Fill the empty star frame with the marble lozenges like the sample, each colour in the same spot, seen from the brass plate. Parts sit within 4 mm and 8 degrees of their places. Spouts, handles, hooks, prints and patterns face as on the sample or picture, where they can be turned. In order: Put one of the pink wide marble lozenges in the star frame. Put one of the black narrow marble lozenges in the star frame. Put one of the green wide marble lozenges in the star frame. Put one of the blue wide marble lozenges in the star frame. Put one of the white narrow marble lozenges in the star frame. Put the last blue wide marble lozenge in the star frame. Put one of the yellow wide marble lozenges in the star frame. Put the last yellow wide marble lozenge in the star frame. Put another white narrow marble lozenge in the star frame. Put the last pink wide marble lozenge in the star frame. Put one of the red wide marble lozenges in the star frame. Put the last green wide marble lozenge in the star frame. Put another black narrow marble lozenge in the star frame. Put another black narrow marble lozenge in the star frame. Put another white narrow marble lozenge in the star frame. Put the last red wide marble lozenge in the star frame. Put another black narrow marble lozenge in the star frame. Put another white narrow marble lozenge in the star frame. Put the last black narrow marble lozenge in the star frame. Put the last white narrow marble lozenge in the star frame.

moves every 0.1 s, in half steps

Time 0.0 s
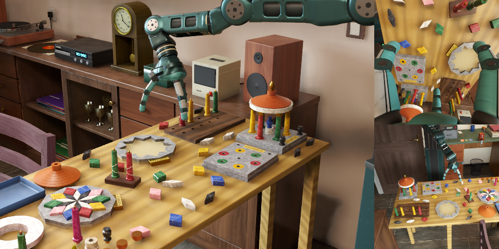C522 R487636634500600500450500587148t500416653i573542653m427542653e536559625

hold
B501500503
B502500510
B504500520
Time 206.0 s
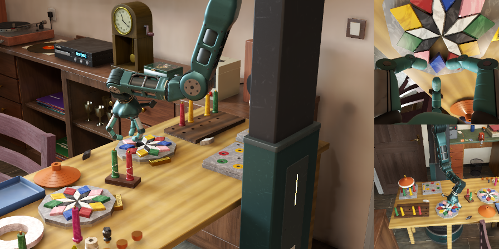C522 R447681676501600500481500402040t500472637i525514637m476514636e507618638

R408498474500464503500
R406500472502462501500
R408502474500462500500
R408504474499464502500
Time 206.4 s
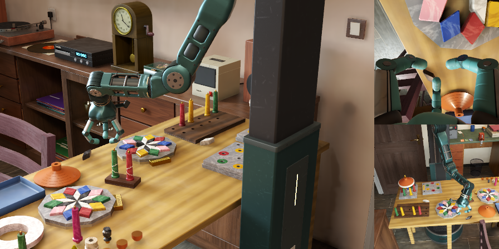C522 R427681670501600500509500400040t500472637i525514637m476514636e493613638

R417508476499468502500
R431512480499472502500
R453518488499478502500
R474520491500486503500
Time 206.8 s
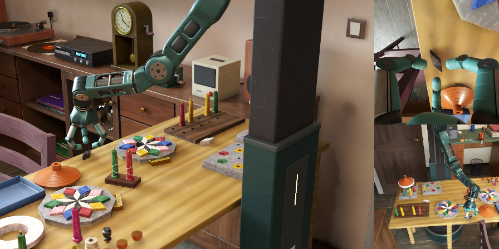C522 R414684666501600500528499404040t500472637i525514637m476514636e481606638

R488514496502492501500
hold
hold
hold
R503508500t500501500i499499500m501500500
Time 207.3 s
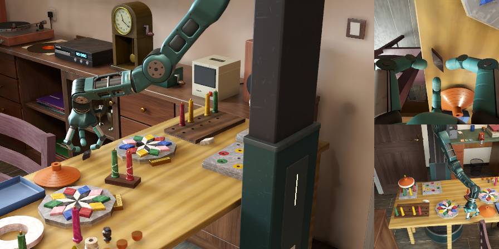C522 R413686666500600500530500405040t500472637i525514637m476514636e479605638

R501516498t500503498i496498498m504498498
R500520500t500503500i498499500m502499500
R498520499t500501499i498499499m501499499
R500518500t500502499i497498498m503498498
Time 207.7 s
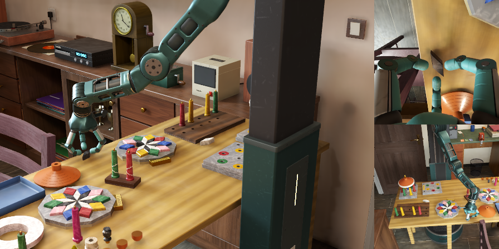C522 R413689666500600500530500405035t500474636i522513636m478513636e477603639

R500512500t500499500i499500500m500500501
R500506500t500501500i498499500m502499500
Rt500500502i501501502m499500502
Rt500501500i499499500m502499500
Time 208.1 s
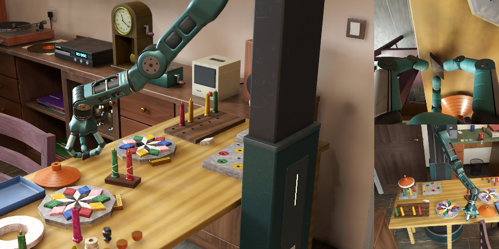C522 R413691666500600500530500405032t500475636i521512636m479512636e475602639

Rt500500501i501501501m499500501
Rt500503500i498499500m502499500
Rt500505500i496498500m504498500
Rt500505500
Rt500504500i496498500m504498500
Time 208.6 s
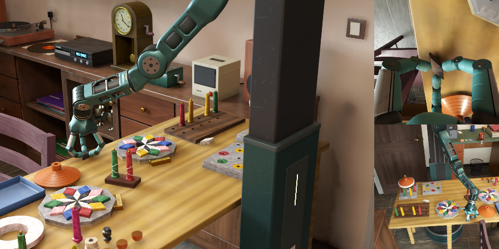C522 R413691665500600500530500405024t500480636i518510636m482510636e475602639

Rt500503500i496498500m504498500
Rt500499500i499500500m501500500
Rt500501499i497498498m503498498
Rt500502498i496497497m504498497
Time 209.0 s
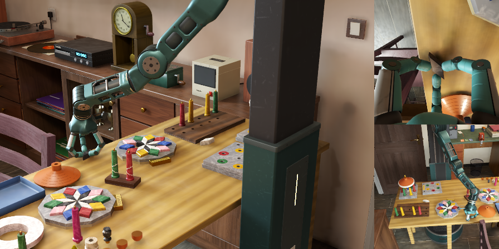C522 R413691665500600500530500405023t500480636i517510637m484509636e475602639

R500498500
R500484500t500503498i495497497
R502470501500504500500m504498498
R513458503499514502500
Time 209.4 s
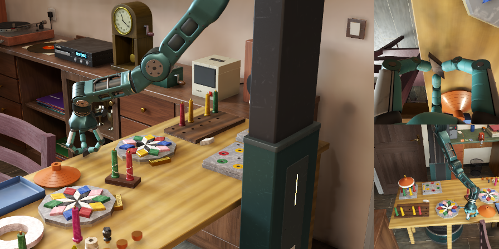C522 R413687666500600500528500404022t500480636i517510636m484509636e478604638

R529454506499522502500
R549460509500528500500
R564472513498534499500
R571484517498536499500
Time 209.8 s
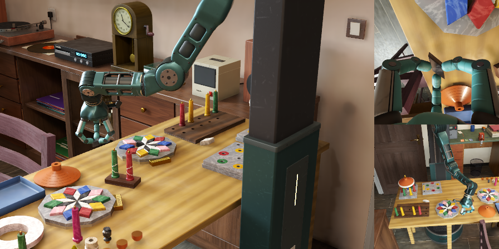C522 R425679668499600499506499400022t500480636i517510636m484509636e489611638

R573492518501534498500
R574496517501534498500
R574498517500534500500
R574502517500534500500
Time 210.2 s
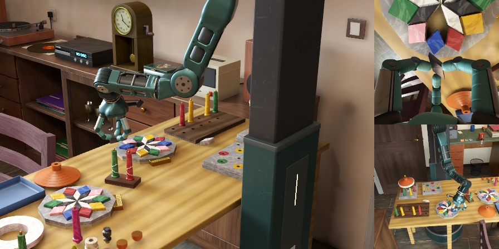C522 R440679672499600500481500402022t500480636i517510636m484509636e500616637

R573506515500534497500
R567508513500530497500
R557510513500526500500
R539514509500520500500
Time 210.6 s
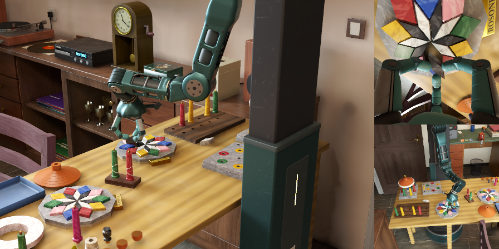C522 R454681675499600500460500408022t500480636i517510636m484509636e509619637

R522516505501514498500
R509512502500508497500
R502508501
R499502502500500500500i495496497
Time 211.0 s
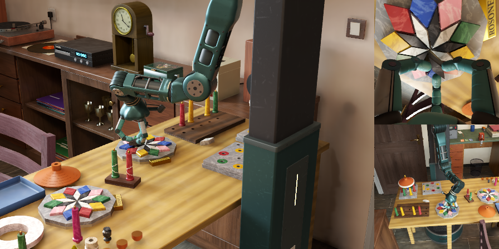C522 R456683675500600500455500410022t500480636i517510636m484509636e509619637

Ri495496497
Ri495496497
Ri495496497
R500502500i495496497m503498498
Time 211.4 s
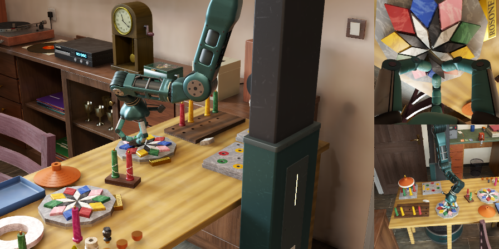C522 R456683675500600500456500410022t500480636i517510636m484509636e510619637

R498506499500504500500i495496497m503498498
R496508499500508500500i495496497
R497512500500508500500i495495497
R500516500i495495497
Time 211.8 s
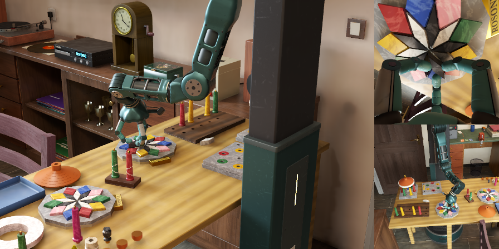C522 R455685675500600500452500412022t500480636i517510636m484509636e508619637

R500514500i495495497
R500510500i495495497
R500506500i495495497
Ri495495497
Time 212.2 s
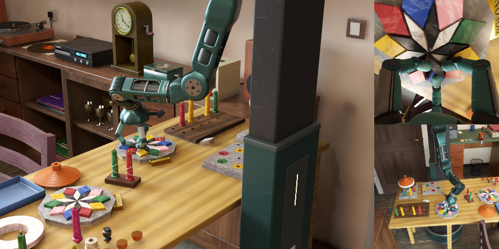C522 R455687675500600500452500412022t500480636i517510636m484509636e508618638

Ri495495497
Ri495495497
Rt500502499i497496498m502498499
Rt500501500i499499500m501499500
Rt500499500i501500500m499500500
Rt500498500i501501500m499501500
Rt500497500i502501500m498501500
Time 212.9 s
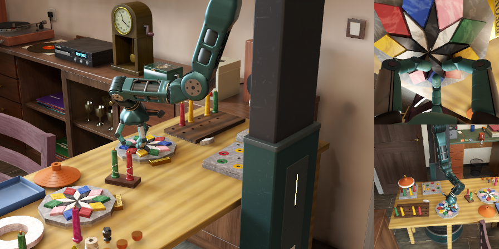C522 R455687675500600500452500412023t500479636i518510636m484509636e508618638

Rt500497500i503502500m497502500
hold
hold
hold
hold
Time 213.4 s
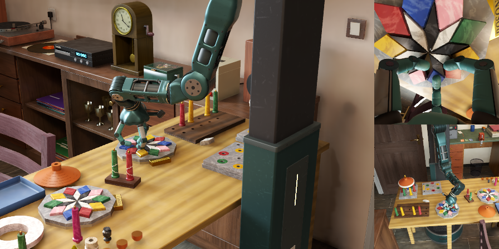C522 R455687675500600500452500412030t500476636i520512636m481511636e508618638

hold
hold
R504484501t500495500i504502500m495503500
R515470504500498500500
R540470512500494500500
